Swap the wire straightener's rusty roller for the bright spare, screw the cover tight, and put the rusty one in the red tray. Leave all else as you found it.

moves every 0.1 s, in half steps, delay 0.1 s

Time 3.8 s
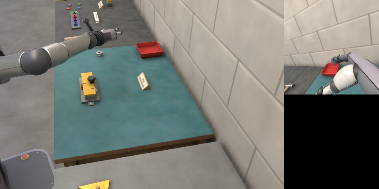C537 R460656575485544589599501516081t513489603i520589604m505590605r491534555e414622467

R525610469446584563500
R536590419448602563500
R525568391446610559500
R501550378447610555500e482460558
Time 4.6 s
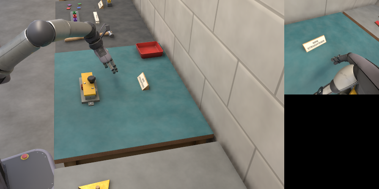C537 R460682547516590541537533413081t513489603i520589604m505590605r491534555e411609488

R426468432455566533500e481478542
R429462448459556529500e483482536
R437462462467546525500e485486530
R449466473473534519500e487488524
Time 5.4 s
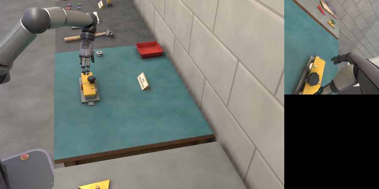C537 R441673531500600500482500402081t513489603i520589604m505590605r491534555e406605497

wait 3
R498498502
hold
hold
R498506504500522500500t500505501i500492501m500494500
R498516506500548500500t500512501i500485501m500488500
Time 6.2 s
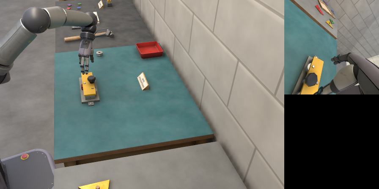C537 R441673531500600500479500402081t513491604i520586605m505588605r491534555e406605497

R500526506500572500500t500512501i500487500m500488500
R502532506500586500500t500512500i500489500m500488500
R502536506500594500500t500510500i500495500m500490500
R502536506500596500500t500505500i500496500m500495500
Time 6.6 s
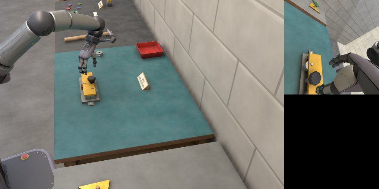C537 R442679533500600500437500423053t513506605i520571605m505572605r491534555e411610499

R502536508500596500500t500503500e529536481
R502536506500596500500t500511499i500494500m500495499r500500499e535546455
R500536506500596500500t500503500i500498500m500498500r501500500e538556429
R500534502500594500500t500499500i500501500r500500501e534560415
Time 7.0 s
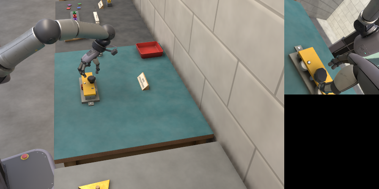C537 R442685534500600500405500470041t513514604i520566605m505568605r492534555e416618493

R498530500500584500500r500500501e524554417
R498524500500570500500m500501500e516546428
R496514502500544500500e507530452
R498504502500522500500
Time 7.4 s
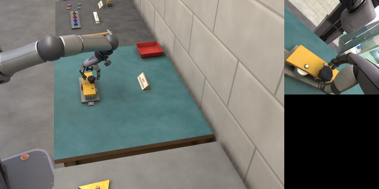C537 R442690534500600500401500513047t513510604i520569605m505569605r492534556e420626481

hold
hold
hold
Rt500505500i500496500m500496500
Ri500495500m500495500
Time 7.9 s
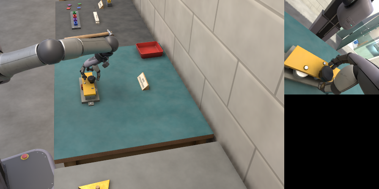C537 R442690534500600500401500516047t513510604i520569605m505569605r492534556e420626480

Rt500505500i500495500m500495500
Rt500504500i500495500m500495500
Rt500504500i500495500m500495500
Rt500499500i500495500m500495500
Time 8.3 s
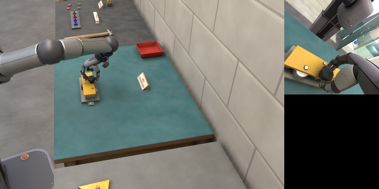C537 R442690534500600500401500516035t513515605i520563605m505563605r492534556e420626480

Ri500501500m500495500
Rt500501500i500499500m500499500
Rt501514498i499493499m500495498r500500499
Rt502524494i499487497m500490496r500500497
R498500502500498500500t502525494i499487497m500489496
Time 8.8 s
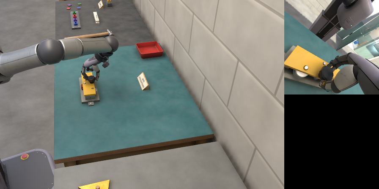C537 R442690534500600500401500516031t512516604i520561606m505559605r492534554e420626480

R496500502500488500500t502524493i499486496m500488495
R496498500500476500500m499488496r500500498
R498498500500454500500r500500498
R498498500500432500500t503525493i498487497r500500498
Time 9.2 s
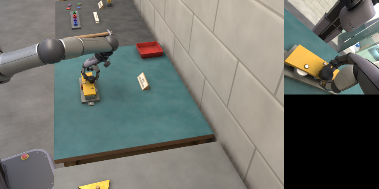C537 R442690534500600500400500503030t512517604i521560605m505558605r492534552e420627482

R498498500500404500500
R498498500500384500500r500500498
R500498502500372498500
R500496502500366498500t502525492i498485496m500488495r500501498e487472542
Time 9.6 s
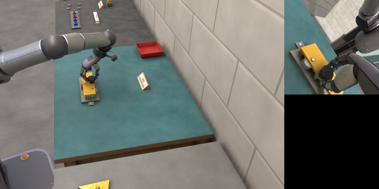C537 R442690534500600501418500443030t513517604i520561606m504558605r492534549e420626491

R500496502500364498500t502528491i498483496m500486495r500501498e479456533
R502496502498362500500t502531489i498481495m500484494e469440523
R502496502498362500500t502532488i498480494m500483493r500501499
R502496504500364500500
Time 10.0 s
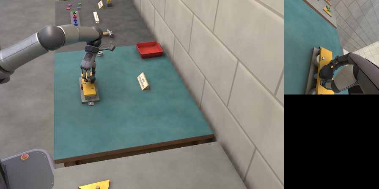C537 R442690533500600500485500401030t512518604i520562606m504559605r492535547e416618495

R502496504502364500500
R502496506502364500500
R502496506502362498500
R500496508502362498500
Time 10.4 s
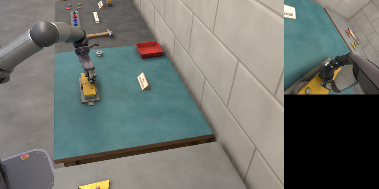C537 R442690533499600499561500420029t510518604i520561605m504559605r492536547e413613486

R500496508502362500500
R500496508502362500500
R498496510502362500500t507532488
R496496510502362500500e474562365
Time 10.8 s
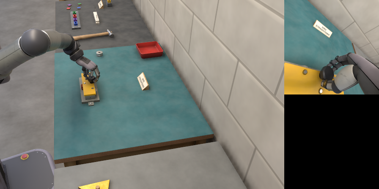C537 R442690533500600499599500489029t510518604i520560605m504559605r492536547e410615467

R496496510502364500500e471578373
R496496510504370500500
R496496510504406500500
R494496510504448498500
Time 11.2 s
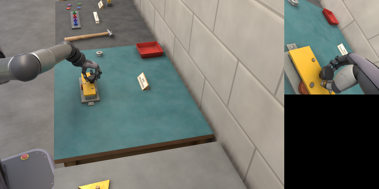C537 R443690533500600499581501559029t510517604i520560605m504558605r492536547e406627449

R494496510
Rt508533487m501484493
hold
hold
R494498508502502502500t504520495i498490497m500491497
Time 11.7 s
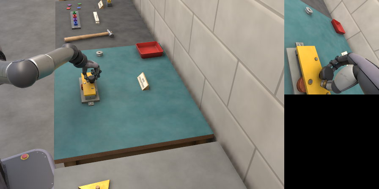C537 R443690533501600499575500566030t511517604i520559605m504558605r492536547e405628447

R494498506502506502500t500502500i500499500m500499500
R492500506502520502500t500499500i500501500m499501500
R492500504502540502500t500498500i500503500m500503500
R494500504502576502500t501497500i500504500m500503500
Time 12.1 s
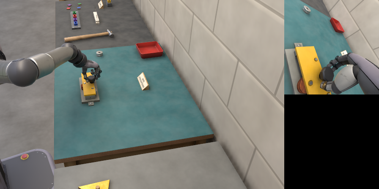C537 R443690533501600499581500558035t509514604i520561605m504561605r492536547e405627449

R496500504502610502500t502494500i500507500m500506500r500499502
R498500504500634500500t502494500i500507500m501509500r500499504
R500498502500644498500t502497500i500504500m501508499r500498505e533446631
R500498502500646498500t501500500m501503500r500499505
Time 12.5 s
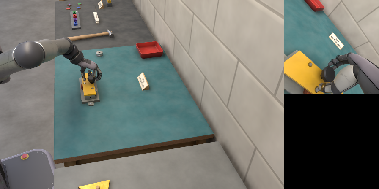C537 R442690533499600500600501490048t511508604i520569605m505570605r492534551e410616466

R498498502500644498500t501501500m501499500r500500504
R498498502500644498500t501501500r500500503
R496498502498644498500
R496498502498644498500
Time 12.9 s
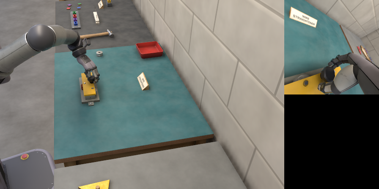C537 R443690533500600500557501418047t512509604i520569605m505569605r492534555e414614486

R496498502500644500500
R498498502500644500500
R498498500500644500500
R498498502500644500500
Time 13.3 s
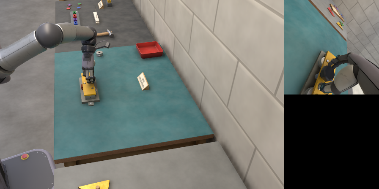C537 R442690533500600500475500403047t512509604i520569605m505569605r492534555e417619495

R498498502500644500500
R498498500500644500500
R498498500500644500500
R498498500500644500500e508520426
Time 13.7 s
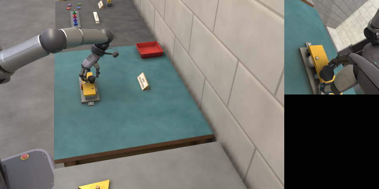C537 R442690533500600501410501456047t512509604i520569605m505569605r492534555e419623491

R498498500500644502500e507538394
R496498500500644502500e499546374
R496498500500644502500e483538368
R498496500500646500500
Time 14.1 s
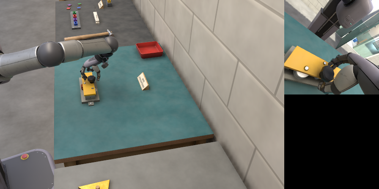C537 R443690533500600500408500540047t512509604i520569605m505569605r492534555e419629472

R496496502500638500500
R496496504502598502500
hold
hold
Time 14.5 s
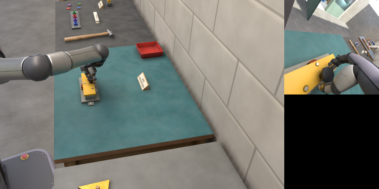C537 R442690533500600500449500586047t512509604i520569605m506569605r492534555e413630458

hold
hold
hold
Rt500505500i500495500m500495500
R498498500498498500500
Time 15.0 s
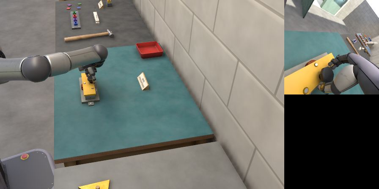C537 R442690533500600501451499587045t513510604i520568605m505568605r492534555e413630457

R498498500498494500500t500505500i500495500m500495500
R498498500500488500500t500499500i500495500m500495500
R498500502500474500500t500499500i500495500m500495500
R498500502500454500500i500495500m500495500
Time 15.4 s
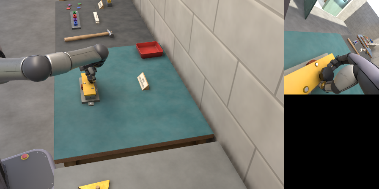C537 R442690533500600500445500583036t512512605i520561605m505561605r492534555e414630459

R498498502500420500500i500494500m500497500
R498498500500390500500t500505499i499497499m500498499
R500498500500368500500t501514498i499494498m500495498r500500498
R500498500500360500500t501521496i499490497m500491496
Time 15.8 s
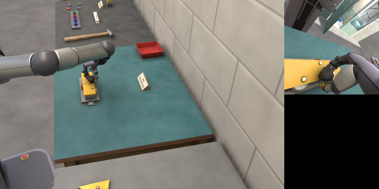C537 R442690533500600500408500540033t513514604i520560605m505559605r492534555e419631471

R498498502500356500500t501520496i499488497m500490496r500500497
R498496502500356500500t501520496i498486497m499488496
R498496502500356500500r500500498
R500496502500358500500r500500498e488464564
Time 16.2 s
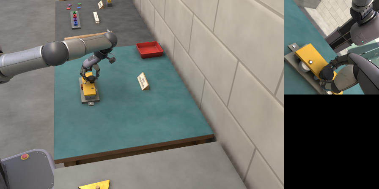C537 R442690533500600500410500457031t513516604i520560606m505559605r492534552e422630487

R500496504500358500500t500519495r500500498e472434559
R500496502498356498500e461418549
R500496502500356498500i499485496r500500498
R500496502500356500500
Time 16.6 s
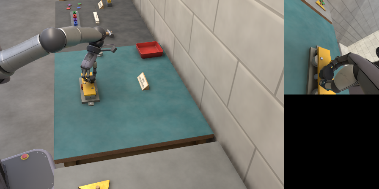C537 R442690533500600500472500404031t513517604i520561606m504559605r492534550e417619495

R502496504500356500500
R500496504500356500500t500519495r500501499
R500496506502356498500
R498496506502354500500
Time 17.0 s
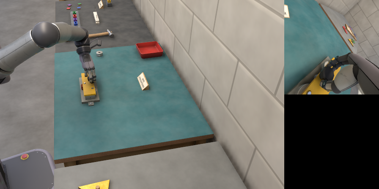C537 R443690533500600499554500416031t511516604i520560606m504559605r492535548e414614487

R498496506502354500500i498487497r500501499
R496496506502354500500
R496496506502356500500
R494496506502356500500
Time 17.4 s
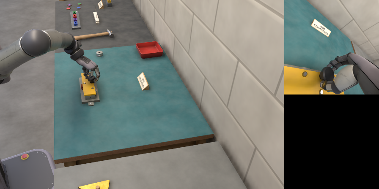C537 R443690533499600500599501486031t511516604i519559606m504559605r492536547e410616467

R494496506500360500500e471574373
R494496504500366498500
R494496504502402498500
R494496504502446498500
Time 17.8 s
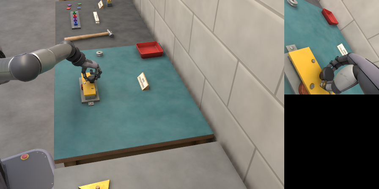C537 R443690533500600500581500559031t511516604i519559606m504559605r492536547e406627448

hold
Rt504520495m501489496r500501499
hold
hold
R496498502500502502500t502513498i499493498m500493498
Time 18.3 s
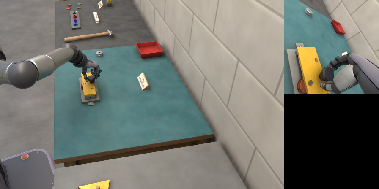C537 R443689533501600500575499566031t511515604i520559606m505559605r492536546e405629447

R496500502500506502500t500502500i500499500m500499500
R496500502500520502500t500499500i500501500m499501500
R496500502498540500500t500498500i500503500m500503500
R496500502498578502500t500497500i500504500m500503500
R498500502498612502500t501494500i500508500m500507500r500499502
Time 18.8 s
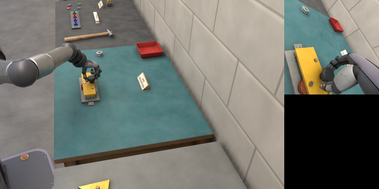C537 R442690533500600500584500554036t510513604i520562606m505562606r492536546e406625451

R498500502500634500500t501496500m500508499r500499504
R500498502500642498500t502499500m500505499r500499505e533446631
R500498502500644496500r500499505
R498498502500646498500r500499504
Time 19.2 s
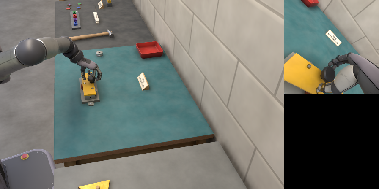C537 R442690533499600500598501480047t511509604i520569606m505569605r492535551e412615471

R498498502498646498500r500499504
R496498502498644500500
R496498502498644500500
R496498502500644500500
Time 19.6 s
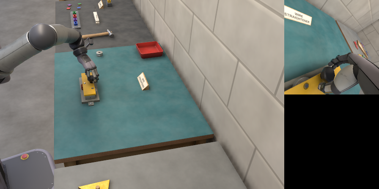C537 R443690533500600500548500412047t512510604i520569606m505569605r492534555e415615489

R498498500500644498500
R498498500500644500500
R498500500498644500500
R498500502498644500500
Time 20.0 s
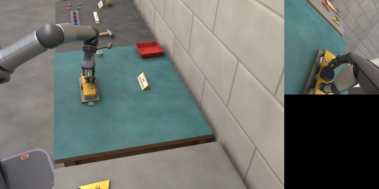C537 R442690533500600501464501407047t512510604i520569606m505569605r492534556e418621495

R498498502500644500500
R498498500500644500500
R498498500500644500500e506520424
R498498500500644500500e505534396
